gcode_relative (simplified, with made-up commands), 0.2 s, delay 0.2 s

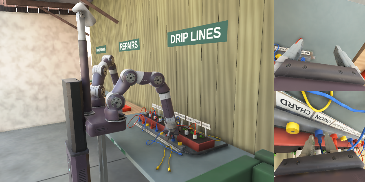R 486 -172 60, 43 44 -79, -69 72 3, 32. L 323 433 155, 0 0 -100, 0 100 0, 94. Base. Camera -346 -1278 636, 44 88 -17, 89 -46 -4

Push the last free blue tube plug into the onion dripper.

T1 G91 G1 X-14.0 Y-10.9 Z28.7 A-3.5 B0.5 C3.0 S32.1
